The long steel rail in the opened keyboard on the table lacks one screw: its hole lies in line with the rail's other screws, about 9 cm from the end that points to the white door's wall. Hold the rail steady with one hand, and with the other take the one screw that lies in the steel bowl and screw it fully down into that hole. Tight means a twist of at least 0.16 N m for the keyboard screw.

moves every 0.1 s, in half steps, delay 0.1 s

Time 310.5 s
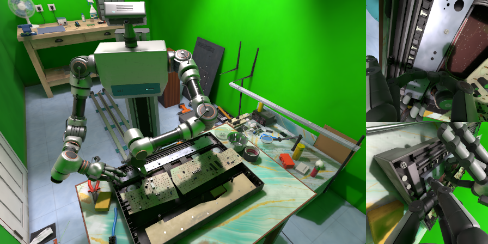C538 R421703407578562507558423527000t500526635i523509655m500534656r477509655e348691477 L444707420495600504568506427000t500509627i523400631m500492629r477397628e524640445

Rt500506496i500480493 L503520497502532499500
Rm500488499 L503520497500532500500
L503520497500532500500
Rt500505496m500488498 L503520497502520499500
Rt500506495
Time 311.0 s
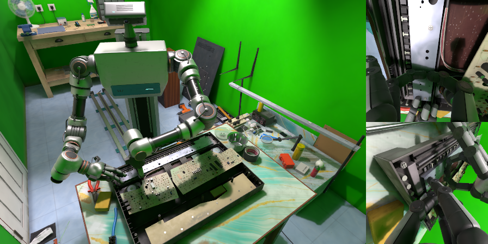C538 R421703407578562507558423527000t500526636i523509655m500534656r477509655e348691477 L444707420497600505546506411000t500509627i523400631m500492629r477397628e523639444

Rt500505495i500481493m500488499
hold
Lt500488493i500498498m500522486
Rt500505495 L502512499t500496498i500499499m500509496
Ri500481494 L500504498t500501500i500499500m500501500
L501498496t500501500i500499499m500499500
L501492496t500502500i500499499m500498500
Rt500505496 L500490498500492500500t500503500i500500501m500497500
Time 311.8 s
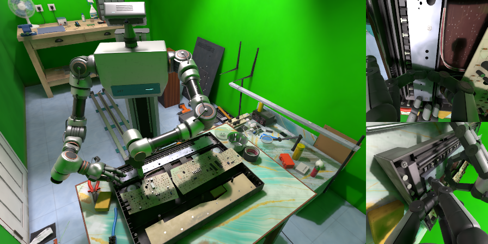C538 R421703407578562508558423527000t500527635i523510656m500534655r477509655e348692476 L444706420497600506546506411000t500510627i523400631m500492629r477397628e523639444

Ri500479493 L501488496498478501500t500504499m500496500
L501490496498446500500t500504499i500500501
L500496498500412500500i500499499m500497500e511506507
L500504500502396500500t500502501m500497501
L499506498500402500500i500497497
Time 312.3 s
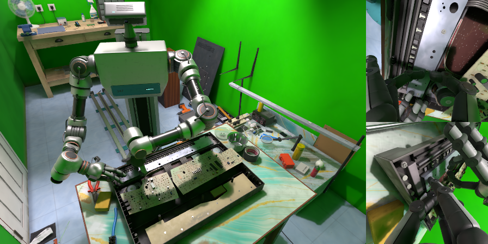C538 R421703407578562508558423527000t500527635i523510656m500534655r477509655e348691477 L444704419495600503583506444009t500515627i523400631m500488629r477397628e525640445

Rt500505495 L500508500500440500500t500501501m500498501r500501501
Rm500488500 L500506498500478500500t500501501m500499501
Ri500479492
hold
hold
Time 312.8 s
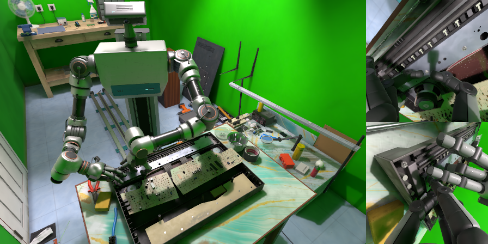C538 R421703407578562508558423527000t500526635i523509655m500534656r477509655e348691477 L444706419494600501597506478012t500516629i523398629m500486630r477397629e525642446

R500496500 L498486500t500506500m500494500
R498476500 L498470500t500510501m500490500
R492452498i500482493m500488499 L500450498t500510501
R484434498i500495498 L502432500
R472422497i500513505e486484474 L504416509495500503500t500503500
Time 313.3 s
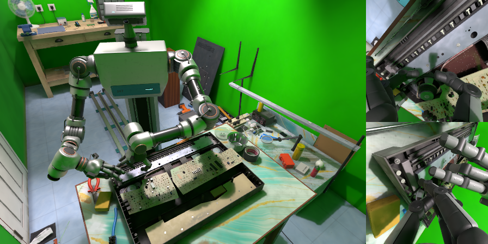C538 R419694406577563507559424528000t500526635i523490648m500534656r477509655e346689473 L444695419494600501597506478030t500525629i523398629m500477631r477397629e526637444

R461416499i500516506e478480472 L510410517488500507500
R454418501t500506496i500516506e452468469 L521410532481500512500
R451424504i500510503m500488499e431456472 L530414547474500512500
R451432506e431456479 L536426561472500514500
R452442509t500505496m500488498e448466487 L542438570469500515500
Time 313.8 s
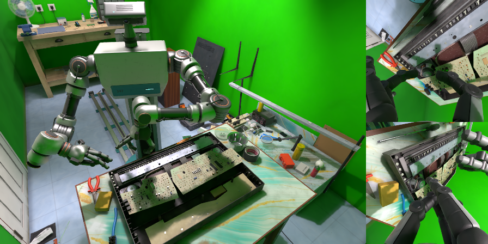C538 R407672407577563507559424528000t500526636i523508655m500534656r477509655e332680466 L450671429484597481597511476032t500526629i523398629m500476631r477397629e541627448

R461456509t500505496e454472495 L544452573469500517500
R469468509t500505495m500488499e453472499 L541466568469500517500
R473480508e465480501 L533478558472500514500
R480488505 L526486546477502511500e539492532
R489494503t500505495 L516494527486502507500e528472519
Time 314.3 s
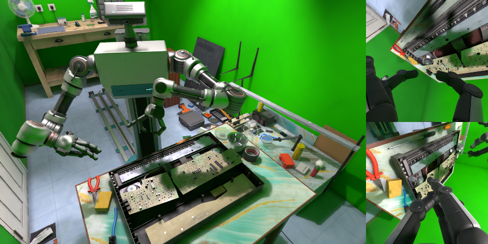C538 R399664409578563507559424528000t500527635i523509655m500534655r477509655e322674466 L459662445471584455594517472032t500526629i523398629m500476631r477397629e558624459

R495498503 L510498511493500504500e521452507
L503500503e510464500
R498500500
Rt500505496
L500502500500500500500
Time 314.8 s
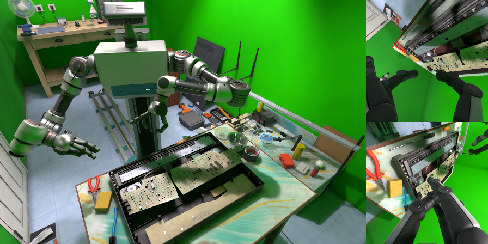C538 R398663410578563507559424528000t500527635i523509655m500534655r477509655e322674466 L461662447469582452594518471032t500526629i523398629m500476631r477397629e560617459

hold
L500500500
hold
hold
Rt500505495
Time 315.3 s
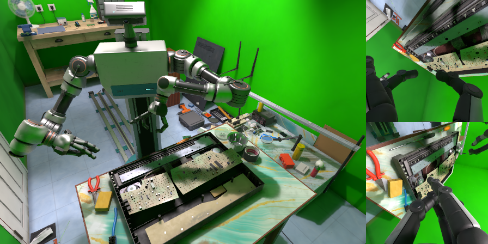C538 R398663410578563507559424528000t500527635i523509655m500534655r477509655e322674466 L461662447469582452594518471032t500526629i523398629m500476631r477397629e560617460

Rm500488500
hold
hold
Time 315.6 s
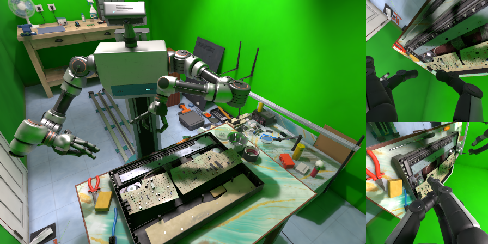C538 R398663410578563507559424528000t500526635i523509655m500534656r477509655e322674466 L461662447469582452594518471032t500526629i523398629m500476631r477397629e560617460

hold
hold
hold
Rm500488499
hold
hold
Rt500506496
hold
Rm500488499
Rt500505496
hold
Rt500505496m500488498
hold
Rm500488499
Rt500505495
hold
hold
Rm500487500
hold
hold
hold
Rm500488499
hold
hold
hold
hold
Rt500505496m500488499
hold
Rm500488498
Rt500506496
Rm500488499
Rt500505496
Rt500505495
hold
Rm500487500
hold
hold
hold
hold
hold
Rm500488499
hold
Rt500505496
Rm500488498
hold
Rm500488499
Rt500505495
hold
hold
hold
hold
hold
hold
Rt500505496
hold
hold
hold
hold
Rt500505495
Rm500488500
hold
hold
hold
hold
hold
Rm500488499
hold
hold
Rt500506496
hold
hold
Rt500505496m500488499
hold
Rm500488498
Rt500505496
Rm500488499
Rt500505495m500488499
hold
Rm500487500
hold
Rt500505495
Rm500488500
hold
Rm500488499
hold
Rt500506495
hold
Rm500488499
Rt500506496
hold
hold
hold
Rt500505495
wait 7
Rt500505496m500488498
hold
Rm500488498
Rt500505496m500488499
hold
Rt500505496
Rm500487500
Rt500505495
Rm500487500
hold
Rt500505495
Rm500488499
hold
Rm500488499
Rm500488499
Rt500505496
hold
hold
Rt500506496
hold
hold
Rt500505495
hold
Rm500488500
Rt500505495
Rm500488499
hold
hold
Rm500488499
hold
hold
hold
Rt500505496
hold
hold
Rt500506496m500488498
hold
Rm500488499
hold
Rt500504495
Rm500487500
hold
Rt500505495
hold
hold
Rt500506495m500488499
done
